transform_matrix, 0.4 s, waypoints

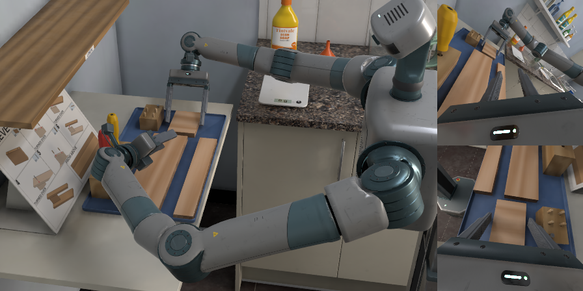R 686 -450 27, -3 63 -77, 100 4 0, 104. L 650 -122 170, -28 -92 -28, -67 -2 74, 45. Base. Camera 201 1258 1136, 17 -81 -56, -98 -21 0
right matrix: -0.032 0.999 -0.027 0.686 0.773 0.042 0.633 -0.450 0.633 0.000 -0.774 0.027; gripper: 0.104
left matrix: 0.687 -0.671 -0.278 0.650 -0.395 -0.024 -0.918 -0.122 0.610 0.741 -0.281 0.170; gripper: 0.045
base: 0.000 0.000 0.000

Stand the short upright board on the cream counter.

right matrix: -0.036 0.999 -0.023 0.686 0.777 0.042 0.628 -0.449 0.629 0.004 -0.778 0.023; gripper: 0.064
